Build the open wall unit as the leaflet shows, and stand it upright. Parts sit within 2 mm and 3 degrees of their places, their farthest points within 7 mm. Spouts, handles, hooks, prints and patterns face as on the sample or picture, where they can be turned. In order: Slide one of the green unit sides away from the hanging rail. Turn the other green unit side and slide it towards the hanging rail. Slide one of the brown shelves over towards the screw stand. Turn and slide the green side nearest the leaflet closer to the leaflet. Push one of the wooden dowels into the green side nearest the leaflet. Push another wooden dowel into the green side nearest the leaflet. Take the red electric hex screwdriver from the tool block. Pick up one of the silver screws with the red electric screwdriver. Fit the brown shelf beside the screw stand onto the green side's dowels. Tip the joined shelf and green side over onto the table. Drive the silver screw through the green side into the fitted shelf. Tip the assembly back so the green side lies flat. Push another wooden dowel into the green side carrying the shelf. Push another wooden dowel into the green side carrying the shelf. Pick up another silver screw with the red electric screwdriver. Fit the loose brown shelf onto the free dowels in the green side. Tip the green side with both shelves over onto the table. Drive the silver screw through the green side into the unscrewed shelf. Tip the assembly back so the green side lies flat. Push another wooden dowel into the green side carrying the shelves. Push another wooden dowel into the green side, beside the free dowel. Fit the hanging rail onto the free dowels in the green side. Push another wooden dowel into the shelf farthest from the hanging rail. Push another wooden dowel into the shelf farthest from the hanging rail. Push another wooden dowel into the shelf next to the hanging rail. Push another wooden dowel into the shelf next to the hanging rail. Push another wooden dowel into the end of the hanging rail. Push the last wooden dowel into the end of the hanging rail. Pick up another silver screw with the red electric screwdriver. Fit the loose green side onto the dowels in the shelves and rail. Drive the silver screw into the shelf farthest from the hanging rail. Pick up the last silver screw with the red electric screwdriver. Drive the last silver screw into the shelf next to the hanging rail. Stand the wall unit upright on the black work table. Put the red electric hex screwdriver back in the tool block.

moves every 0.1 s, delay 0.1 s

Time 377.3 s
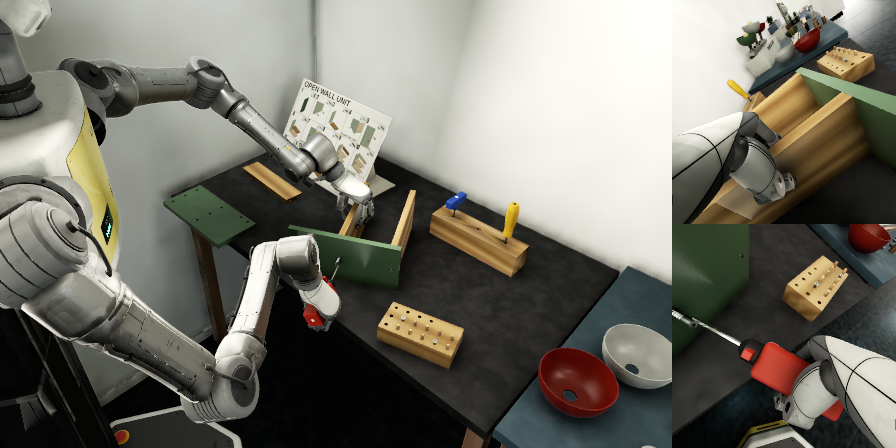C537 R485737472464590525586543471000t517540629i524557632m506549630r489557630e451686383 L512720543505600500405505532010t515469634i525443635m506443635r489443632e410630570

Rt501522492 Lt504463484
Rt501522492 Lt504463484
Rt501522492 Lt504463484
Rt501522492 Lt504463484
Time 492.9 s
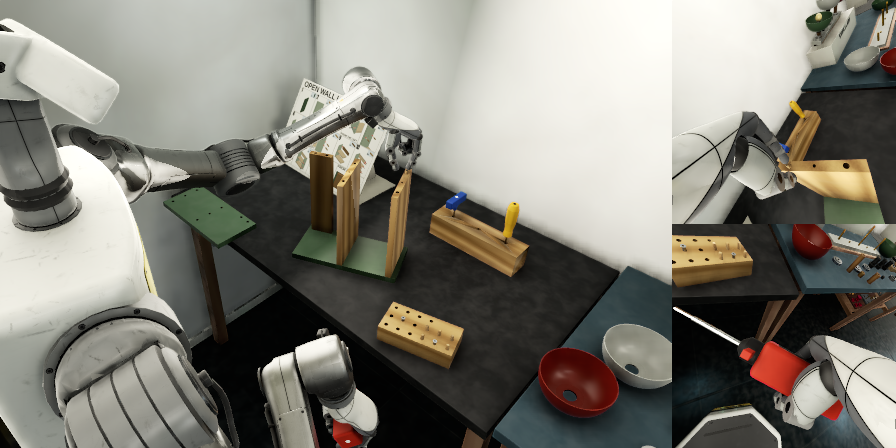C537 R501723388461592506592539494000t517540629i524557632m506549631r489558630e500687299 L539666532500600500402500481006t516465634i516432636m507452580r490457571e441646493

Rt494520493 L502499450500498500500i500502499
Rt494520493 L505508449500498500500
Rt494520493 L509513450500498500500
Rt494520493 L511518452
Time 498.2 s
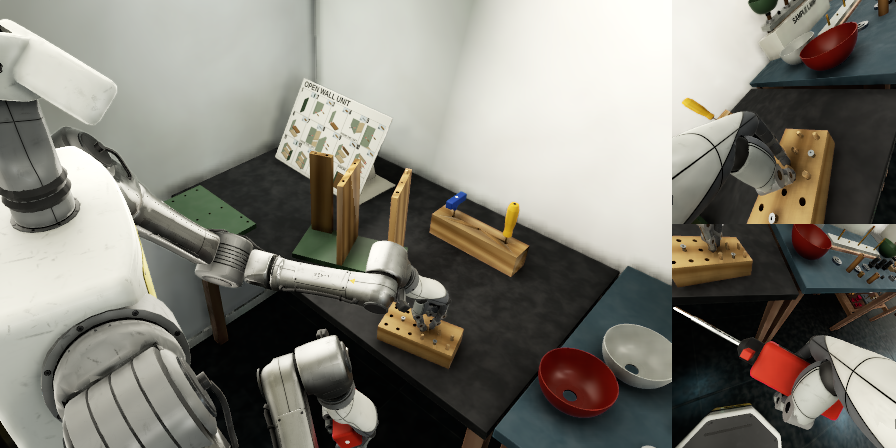C537 R501723387461592506592539494000t517540629i524557632m506549631r489558630e499687299 L552727457500600500404500471000t517460634i517439635m507452578r490456570e440679457

Rt495520493 Lm500500497r500500497
Rt495520493 L499499499m500500497
Rt495520493 L499497500t500497499r500499498
Rt495520493 L499495500t500497499
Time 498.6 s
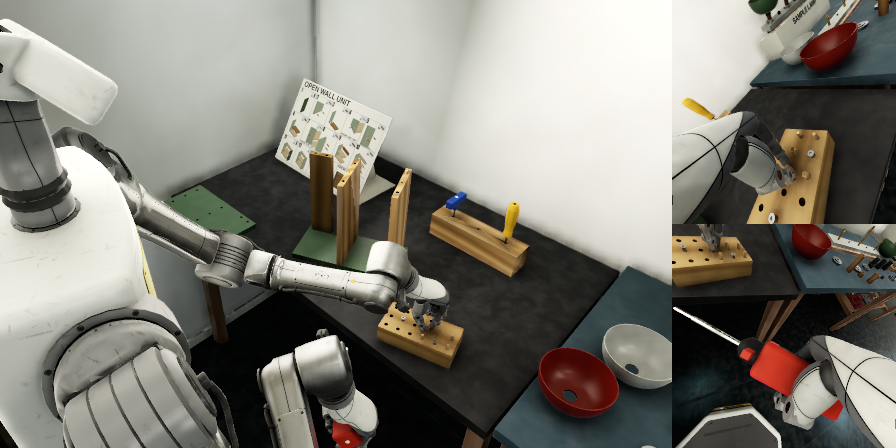C537 R501723387461592506592539494000t517540629i524557632m506549631r489558630e499687299 L552727456500600500404500471000t517460634i517439635m507452575r490456566e440679457

Rt495520493 L499493500
Rt495520493 L499493500
Rt495520493
Rt495520493
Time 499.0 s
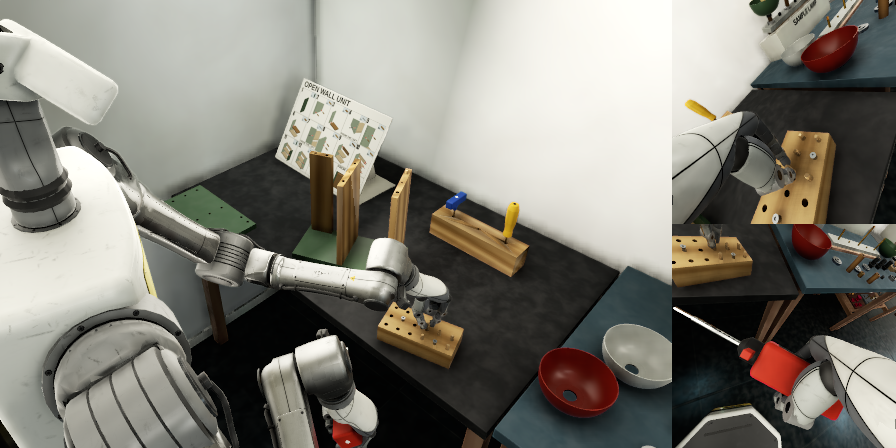C537 R501723387461592506592539494000t517540629i524557632m506549631r489558630e499687299 L552725457500600500404500471000t517460634i517439635m507452574r490455565e440679458

Rt495520493
Rt495520493r500498499
Rt495520493 L499493499
Rt495520493 L499485499
Rt495520493m500499499r500499500 L498476502501500500500
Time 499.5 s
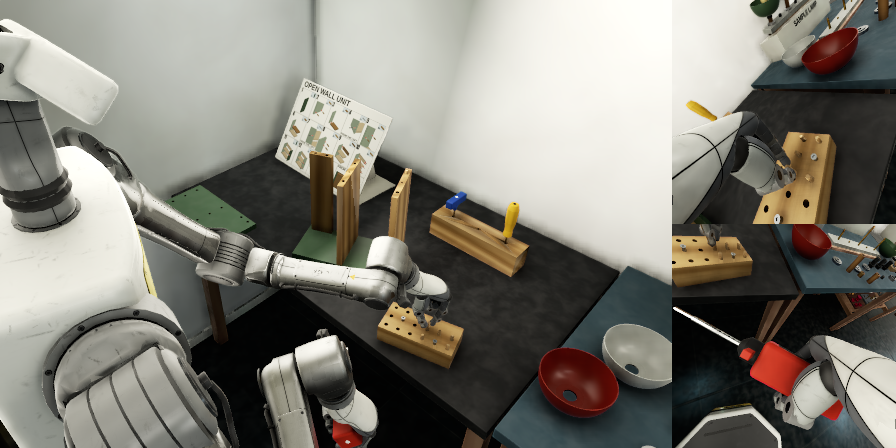C537 R501723387461592506592539494000t517540629i524557632m506549631r489557629e499687299 L552723456500600500404500471000t517460634i517439635m507452574r490455565e440679458

Rt495520493 L497466506e503491513
Rt495520493 L495461514500501500500e502488519
Rt495520493 L493459522e501486523
Rt495520493 L491459527500502500500
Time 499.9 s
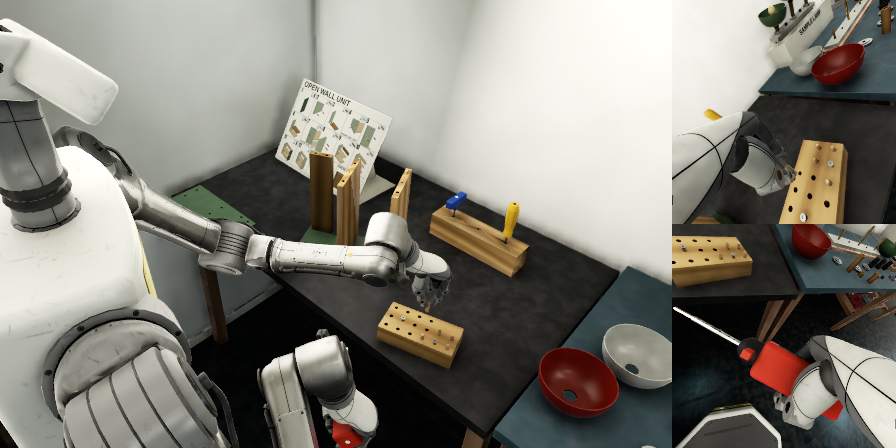C537 R501723387461592506592539494000t517540629i524557632m506549630r489557630e499687299 L551707462501600500404501472000t517460634i517439635m507452574r490455565e440674466

Rt495520493 L491459529
Rt495520493 L491460530500502501500
Rt495520493 L490461531500502501500
Rt495520493 L490462532500502500500
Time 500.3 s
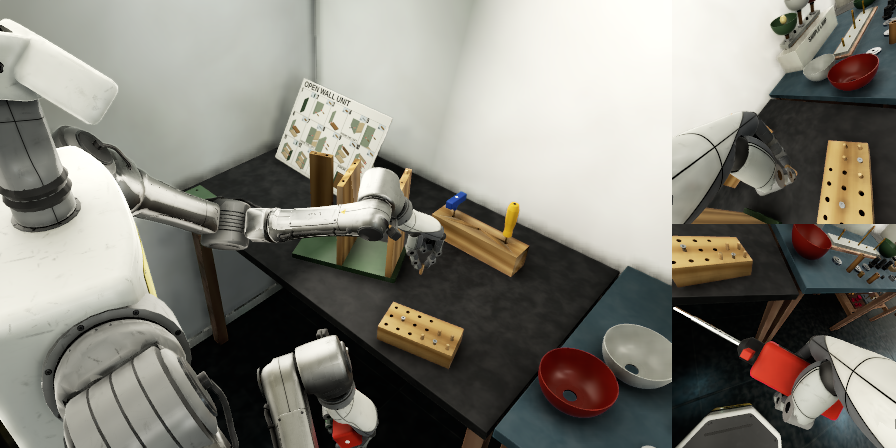C537 R501723387461592506592539494000t517540629i524557632m506549630r489557630e499687299 L547692474500600501403500475000t517460634i517439635m507452574r490455565e439669474

Rt495520493 L489464533500502500500
Rt495520493 L489466535500502500500
Rt495520493 L489468537500502500500
Rt495520493 L488471539500502501500
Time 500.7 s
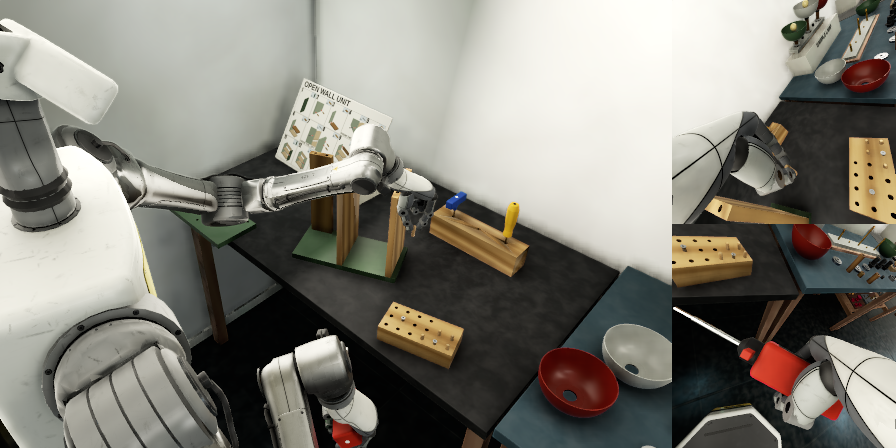C537 R501723387461592506592539494000t517540629i524557632m506549630r489557630e499687299 L543676489501600501403501478000t517460634i517439635m507452574r490455565e437661484

Rt495520493 L487474541500502501500
Rt495520493 L487479538500502500500
Rt495520493 L489483533500502500500
Rt495520493 L492488526t499497500i500504499
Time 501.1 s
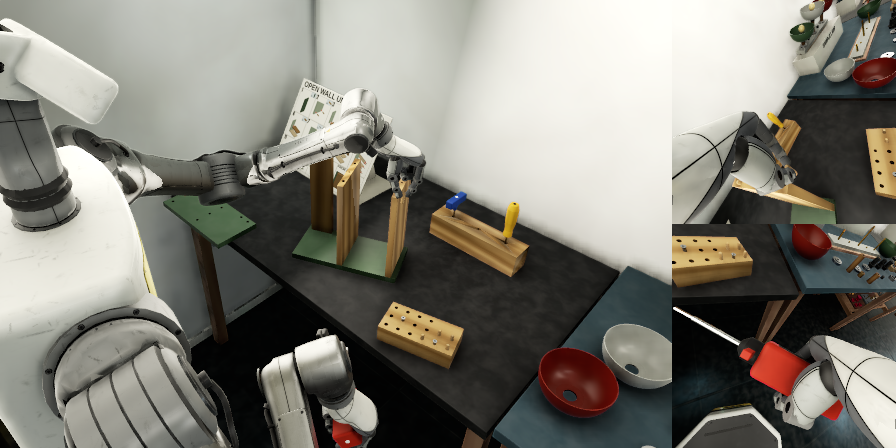C537 R501723387461592506592539494000t517540629i524557632m506549630r489557630e499687299 L537666506500600501402500481000t517460634i517439635m507452574r490455565e433653493

Rt495520493 L494492519500501500500t499497500
Rt495520493 L495494512t500496499
Rt495520493 L496495508t500495499i501504499
Rt495520493 L498496505t500495499
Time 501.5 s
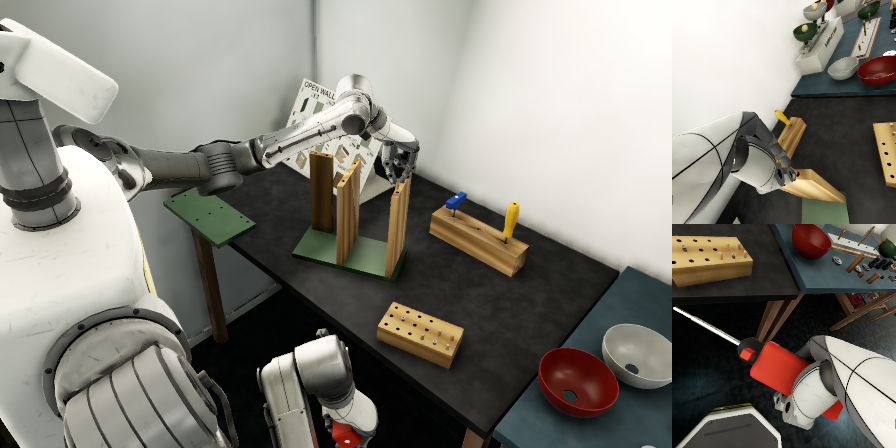C537 R501723387461592506592539494000t517540629i524557632m506549630r489557630e499687299 L535663514500600500402500483000t517460635i517439635m507452574r490455565e431649496

Rt495520493 L499498501t500496499
Rt495520493r500498499 Lt499496499
Rt495520493 Lt499497499i500503499r500500501
Rt495520493 Lt500498499i500502499m500500501
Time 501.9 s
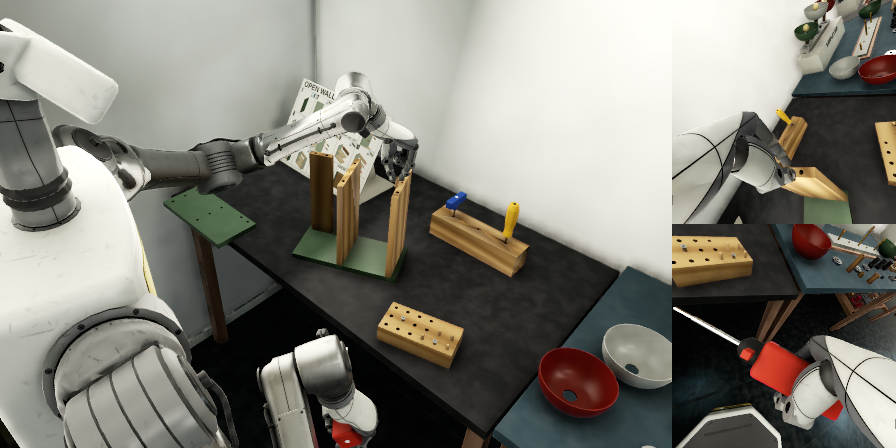C537 R501723387461592506592539494000t517540629i524557632m506549630r489557629e499687299 L535663515500600500402500482000t517460635i518439635m507452574r490455565e431648497

Rt495520493r500499500 Lt500498499m500501502r500501502
Rt495520493 Lt500498499i500501500
Rt495520493 L499499498t500496499i500503499
Rt495520493 Lt500495499i501504499m500500499r500500499
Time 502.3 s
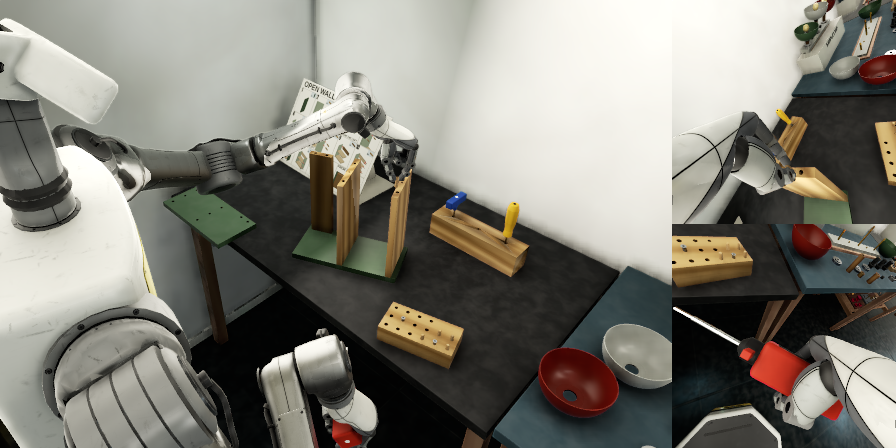C537 R501723387461592506592539494000t517540629i524557632m506549630r489557629e499687299 L535663515500600500402500482000t517460634i517438635m507453576r490456567e431648497

Rt495520493 Lt500496499i501505499
Rt495520493 Lt500496499m500499498r500499499
Rt495520493 Lt500496499
Rt495520493 L499499498500501499500t500497499i500503499
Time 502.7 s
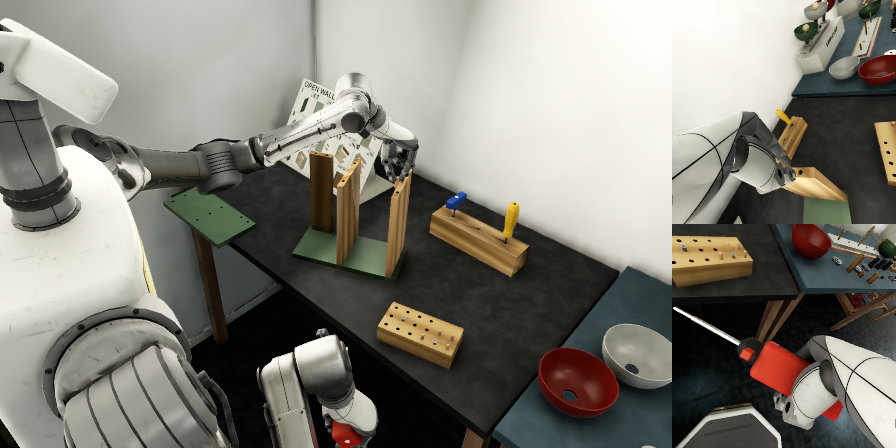C537 R501723387461592506592539494000t517540629i524557632m506549630r489557629e499687299 L535663515500600500402500482000t517460635i518439636m507453574r490456566e431648497

Rt495520493i498486495 L500501499500501497500t500498499i500502499m500500501
Rt495520493 L500502499500500496500t500498499m500501502r500500501
Rt495521493 L500503499500500496500i500501499r500501502
Rt496521493 L500502499500500497500t500496499i500503499
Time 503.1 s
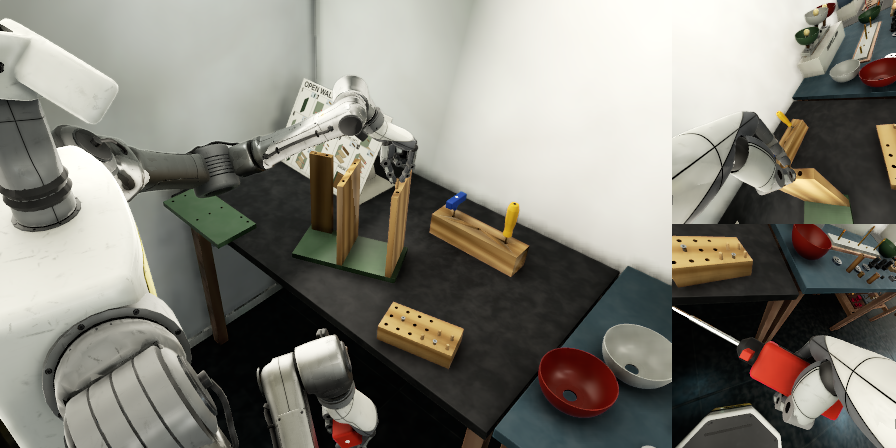C537 R501723387461592506592539494000t517540629i526557632m506549630r489557629e499687299 L535664515504600500402504483000t517460634i517439635m507453575r490456567e429650497

Rt496521493 Lt500495499i501504499r499500500
Rt496521493 L499499499500500499500t500495499m500500499r500499498
Rt496521492 Lt500496499
Rt496521492i496486494 Lt500496499m500500498
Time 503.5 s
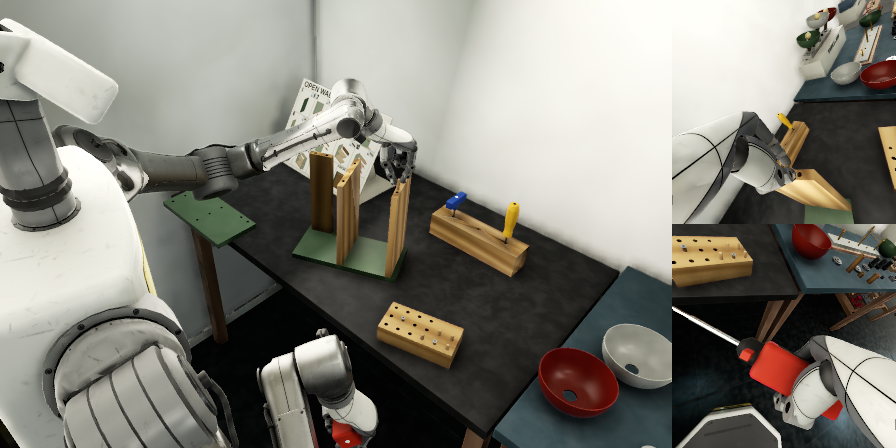C537 R501723387461592506592539494000t517540629i526557632m506549630r489557630e499687299 L535665515506600500402506483000t517459634i518439635m507453575r489455567e428651496

Rt496521493 L499499498t500496499
Rt496521493 L497500496501500498500
Rt496521493i497487495 L496500495501500496500
Rt496521493 L497500495501500497500
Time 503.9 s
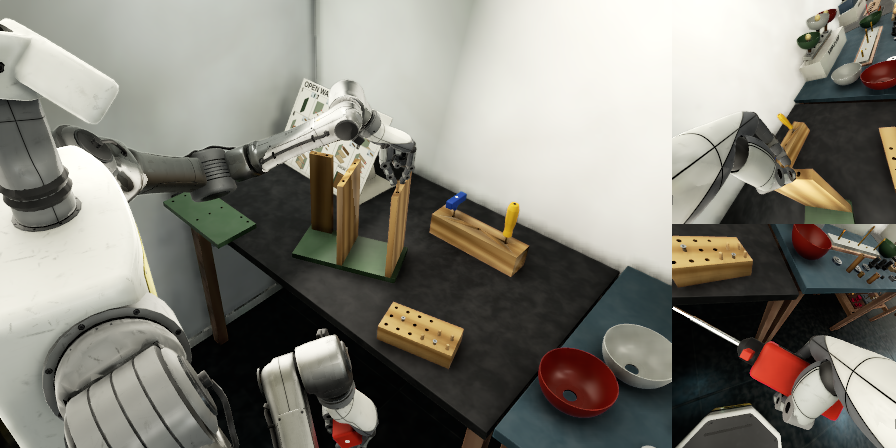C537 R501723387461592506592539494000t517540629i524556631m506549630r489557629e499687299 L535665514508600501402508483000t517459634i518439635m507453574r490455566e427652496

Rt496521493 L499501497501500498500
Rt496521493 L500502499
Rt496521493 L501502500
Rt496521493 L500503499
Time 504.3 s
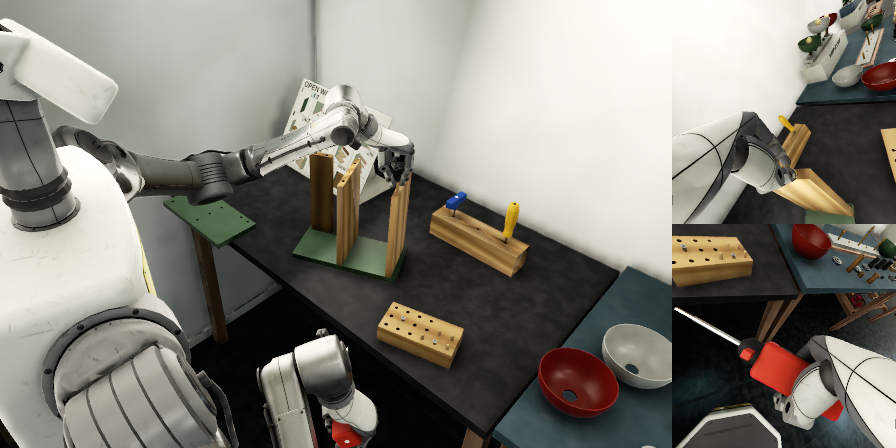C537 R501723387461592506592539494000t517540629i523557632m506549630r489557629e499687299 L535666514511599502402511483000t517459634i518439635m507453574r490455566e425654495

Rt496521493 L499503499
Rt496521493
Rt496521493
Rt496521493
Rt496521493 Lt500497499
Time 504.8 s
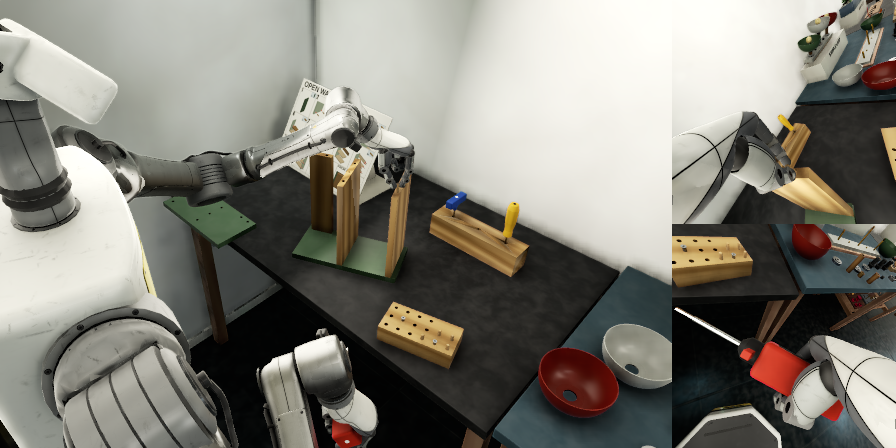C537 R501723387461592506592539494000t517540629i523557632m506549630r489557629e499687299 L535667514511599502402511483000t517459634i518439635m507453574r490455566e425655495

Rt496522493 Lt500497499m500500501
Rt496522493 Lt500498499i500503499
Rt496522492 Lt500499500i500501500m499500500
Rt496522492 Lt500501500i500499500m500500499
Rt496522492
Rt496521492 Lt500501500i500499500
Rt496521493 Lt500501500i500499500
Rt495521493 Lt500503500i500496500
Rt495521492 Lt500504500
Rt495521492 Li499498500m500500502r500501502
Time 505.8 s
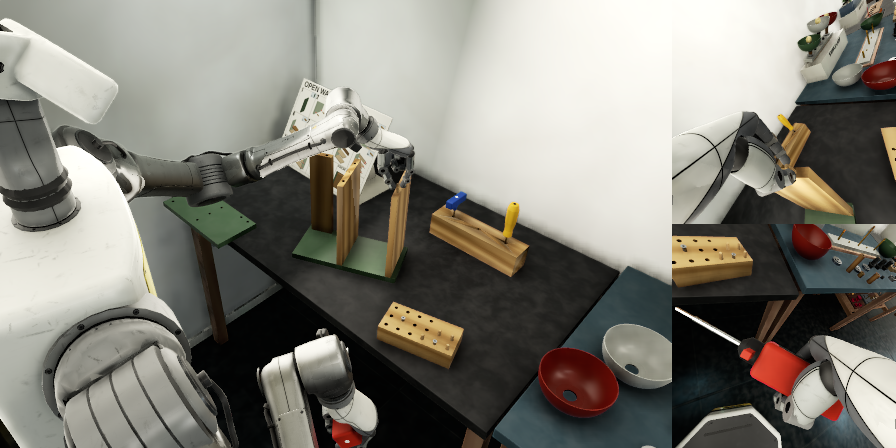C537 R501723387461592506592539494000t517540629i523557632m506549630r489557629e499687299 L535667514511599502402511483002t516462634i518435636m507453574r490455566e425655495

Rt495521493 Lm500501503r500501503
Rt495521493 L500497498t500501500m500501504r500501504
Rt495521493 L500490498m499500502
Rt495521492 L498485498500500501500m499500502
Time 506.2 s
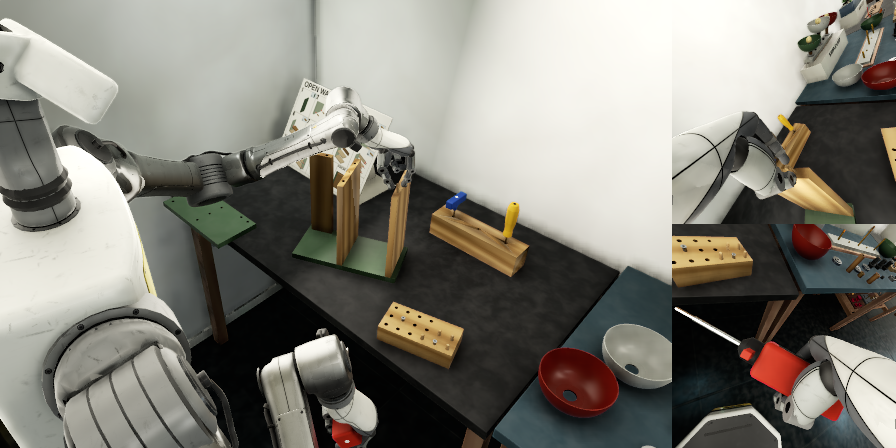C537 R501723388461592506592539494000t517540629i523557632m506549630r489557629e499687299 L535666514511599502402511483005t516465634i517434636m507454578r490457570e426654495

Rt495522492 L494486498499500506500m500499502r500500501
Rt495521492 L492491498499500509500
Rt495521493 L494496497499500507500m500499502
Rt495521493 L496500498500500504500
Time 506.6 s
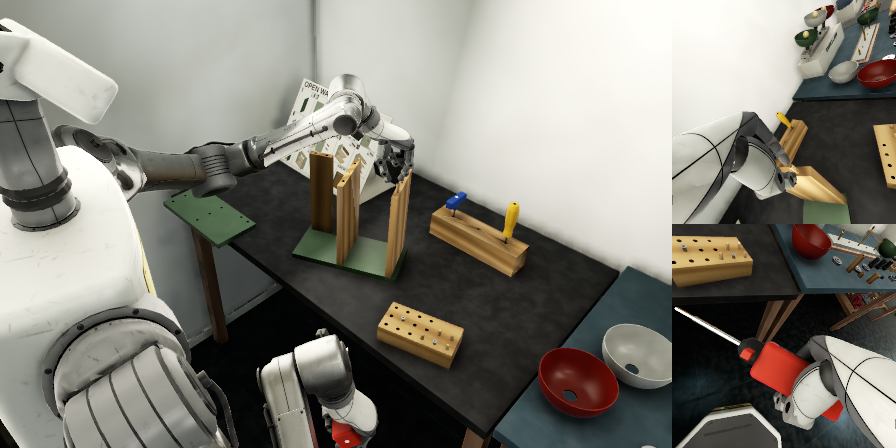C537 R501723387461592506592539494000t517540629i523557632m506549630r489557629e499687299 L532662513503600501401503483005t516465634i517434636m507453579r490457571e428650497

Rt495521493 L498500498500500502500
Rt495521492
Rt495522492 L499498499
Rt495521492
Rt495521493
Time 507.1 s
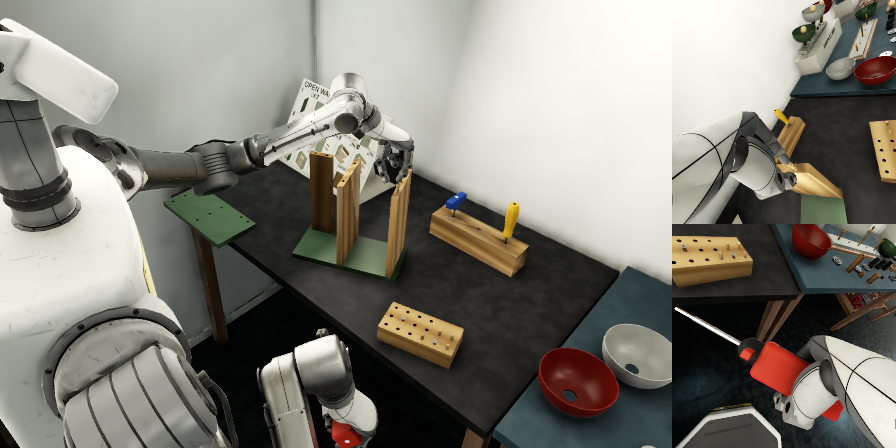C537 R501723387461592506592539494000t517540629i523557632m506549630r489557629e499687299 L532663513500600500401500483005t516465634i517434636m507453580r490457571e428649497

Rt495521493
Rt495521493 L499500499
Rt495521492 L499502499
Rt495522492 L498505499
Rt495521492 L498508498
Rt495521493 L499511498
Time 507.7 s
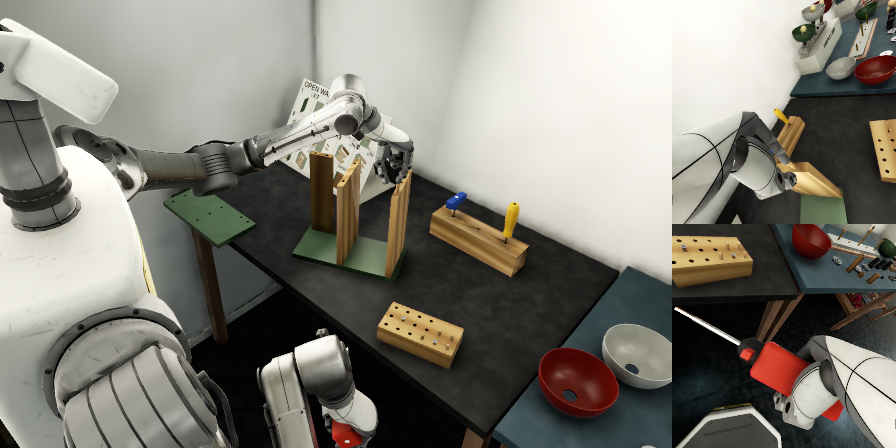C537 R501723387461592506592539494000t517540629i523557632m506549630r489557629e499687299 L532664513500600500401500483005t516465634i517434636m507453580r490457571e428650497

Rt495521493 L499513499
Rt495521493 L499514499
Rt495521492 L499515499
Rt495522492 L498513499
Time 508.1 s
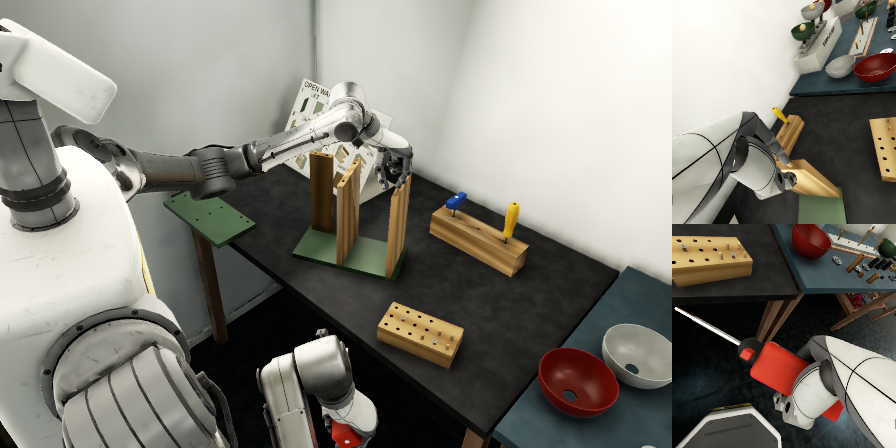C537 R501723387461592506592539494000t517540629i523557632m506549630r489557629e499687299 L532668513501600500401501483005t516465634i517434635m507453581r490457571e427652496

Rt495521492 L498513499i500498500
Rt494521493 L498513499
Rt494521493 Li500498501
Rt494521493 Li499495502
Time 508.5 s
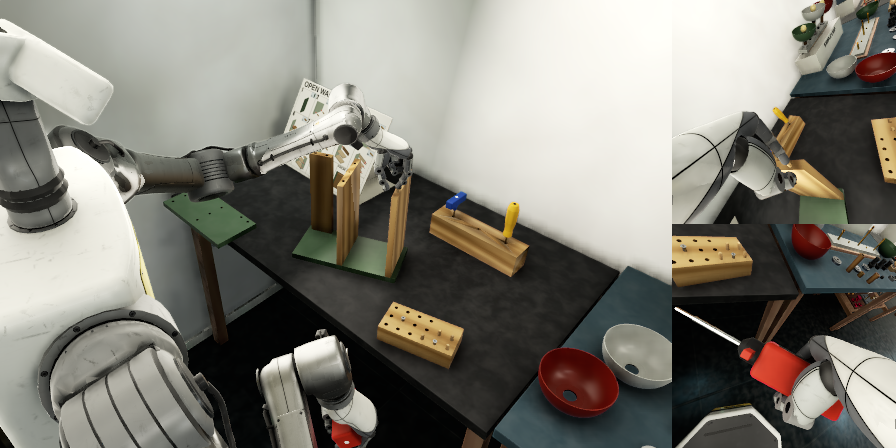C537 R501723387462592506592539494000t517540629i523557632m506549630r489557629e500687299 L532668513502600501401502483005t516465634i517435634m507453581r490457571e427652496

Rt494522492r500500501 L497506499i500498502
Rt494522492 L497498499t500496499i500499500m500500498r500500499
Rt494522492i499487495r500499500 L500496491t500495499i500502500m500500496r500500497
Rt494521492r500497499 L504499479500499501500t500501500i500501500m500501500r500500501
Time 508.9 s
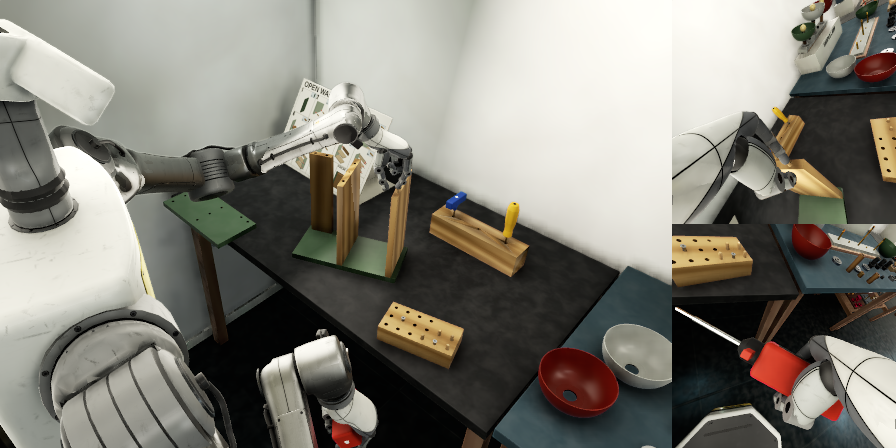C537 R501723387461592506592539494000t517540629i523557632m506549630r489558631e500687299 L532668513501600500401501483005t516464634i517434635m507453580r490457571e427652496

Rt494521492 L507509467500498500500i500499501m500500502
Rt494521492 L508523461500498500500
Rt494521493 L509532459500498500500
Rt494521493 L510535459500498500500
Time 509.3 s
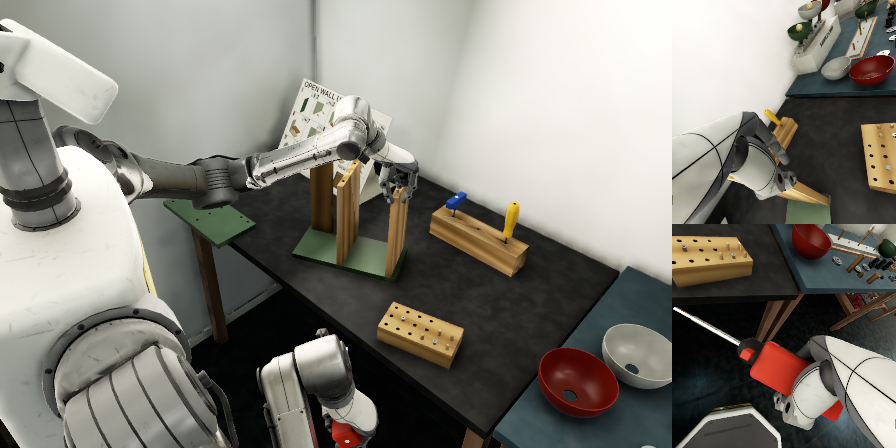C537 R501723387462592506592539494000t517540629i524557632m506549630r489557630e499687299 L535673501500600500402500481005t516465634i517434636m507453580r490457572e429657492

Rt494521493 L510535459500497500500
Rt494521492 L509535459500497500500
Rt494522492 L509534459500498500500
Rt494521492 L509534459500498500500
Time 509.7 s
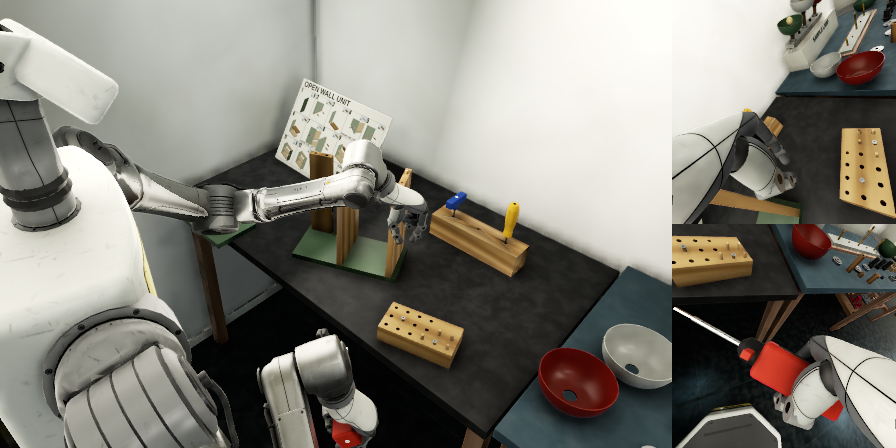C537 R501723387461592506592539494000t517540629i524557632m506549630r489557630e499687299 L540688484500600500403500477005t516465634i517434636m507453581r490457572e432667481

Rt494521493 L509533460500498500500
Rt494521493 L509534460500498499500
Rt494521493 L509532462500498499500
Rt494521492 L508530464500498500500
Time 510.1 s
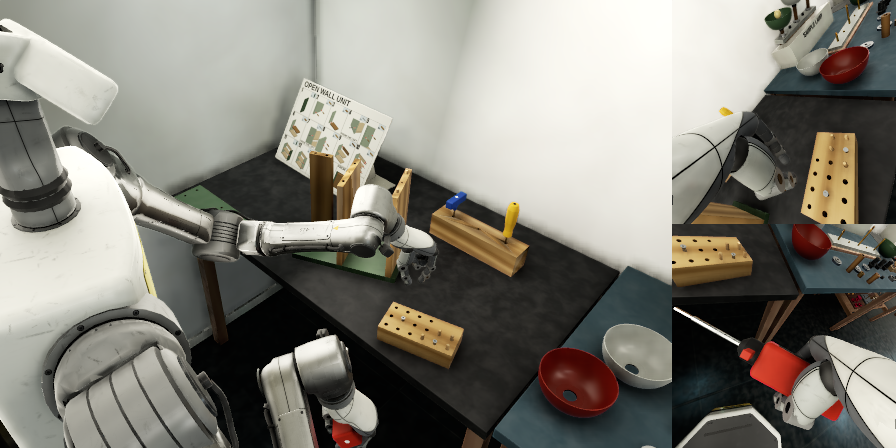C537 R501723387461592506592539494000t517540629i524557632m506549630r489557630e499687299 L544704466500600500403500474005t516465634i517434636m507453581r490457572e435675468

Rt494522492 L506525470
Rt494521492 L504518478500499499500
Rt494521493 L503512485
Rt494521493 L502508489
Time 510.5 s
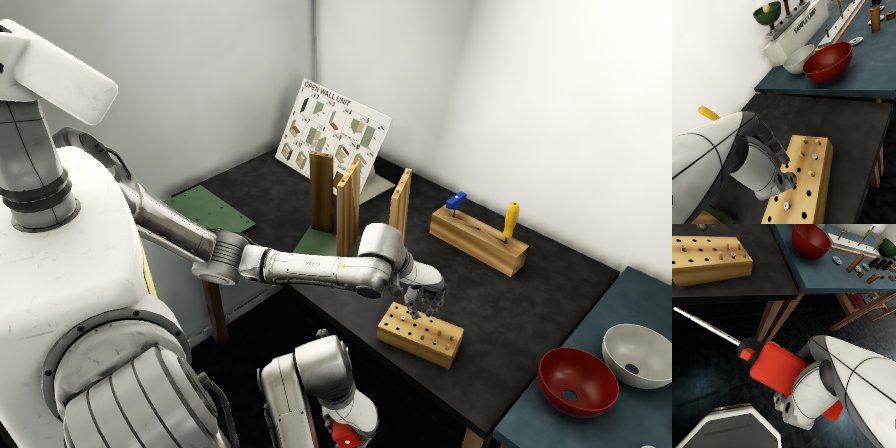C537 R501723387461592506592539494000t517540629i524557632m506549630r489557630e499687299 L548715453500600500404500472005t516465634i517434636m507453581r490457572e437680458

Rt494521493 L500506493500499500500
Rt494521492 L500504495
Rt494522492 L500502497
Rt494521492 L499500499
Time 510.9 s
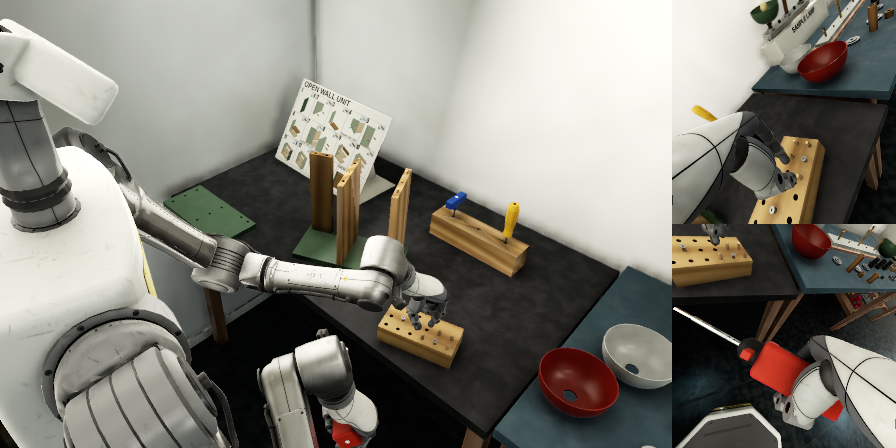C537 R501723387461592506592539494000t517540629i524557632m506549630r489557630e499687299 L549718449500600500404500471005t516465634i517434636m507453581r490457572e438681455

Rt494521493
Rt494521493r500497499
Rt494521493
Rt494521492
Rt494522492
Rt494521492 L499499501
Rt494521493
Rt494521493
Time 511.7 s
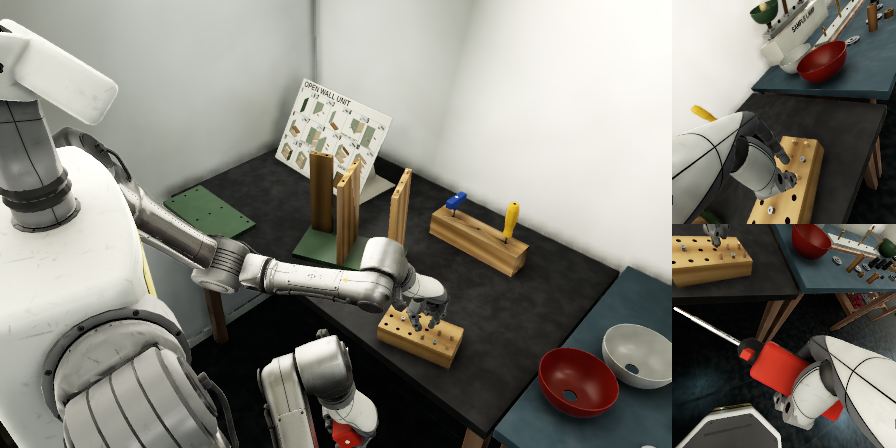C537 R501723387461592506592539494000t517540629i524557632m506549630r489556630e499687299 L549719449500600500404500471005t516465634i517434636m507453581r490457572e438681455

Rt494521493
Rt494521492
Rt494522492 L498501500
Rt494521492 L498508501e500499502
Rt494521493 L499514501
Rt494521493 L499514500
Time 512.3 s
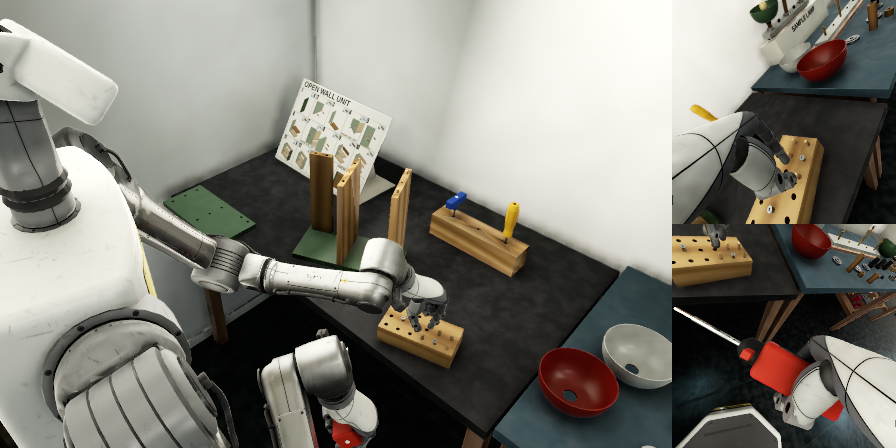C537 R501723387461592506592539494000t517540629i524557632m506549630r489556630e499687299 L549720450500600500404500471005t516465634i517434636m507453581r490457572e438681455

Rt494521493 L499512499
Rt494521492 L499508500
Rt494522492 L499505500
Rt494521492 L499503500e501498504
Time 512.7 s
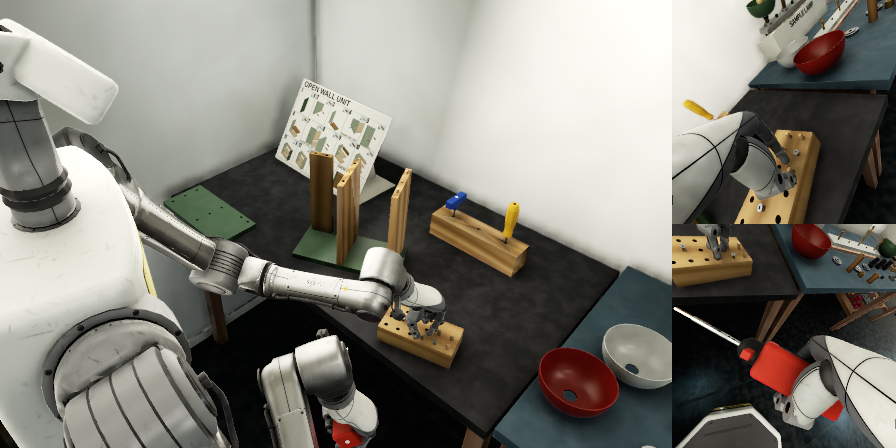C537 R501723387461592506592539494000t517540629i524557632m506549630r489556630e499687299 L549726450500600500404500471005t516465634i517434636m507453581r490457572e437682454

Rt494521493 L499502500e502496507
Rt494521493
Rt494521493
Rt494521492
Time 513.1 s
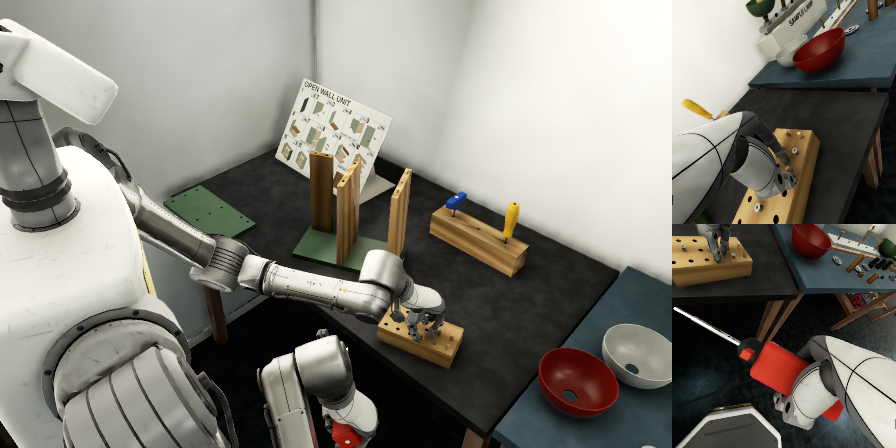C537 R501723387461592506592539494000t517540629i524557632m506549630r489556630e499687299 L549727450500600500404500471005t516465634i517434636m507453581r490457572e437681456

Rt494522492 Li499500500
Rt494521492 Lt500498500i500502500
Rt494521493 Lt501495500i501505500
Rt494521493 Li501505500
Rt494521493 L498500500t500499500i500503499
Rt494521492 L498501500t500496499i500506498m500500497r500500498
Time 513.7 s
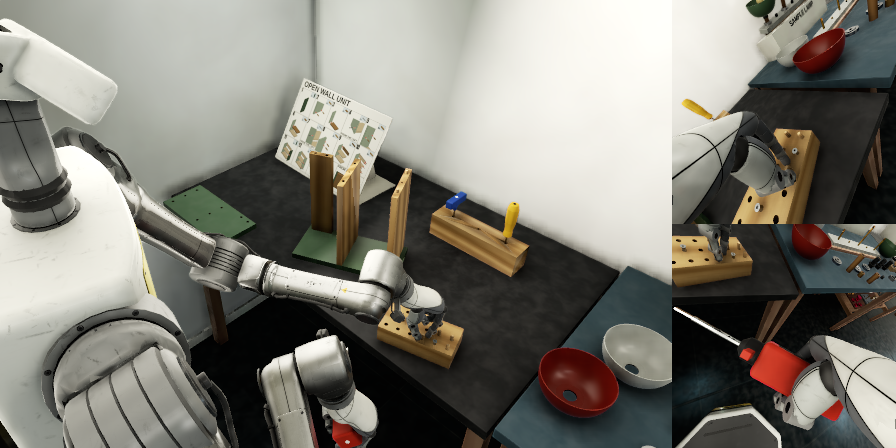C537 R501723387461592506592539494000t517540629i524557632m506549630r489556630e499687299 L549727450500600500404500471000t517461634i517437636m507453581r490457572e437681456

Rt494522492 Lt500496499r500500497
Rt494521492i498488495 Lt500496499m500500496r500500497
Rt494521493 Lm500500497r500500497
Rt494521493 L499500500m500500497r500500497
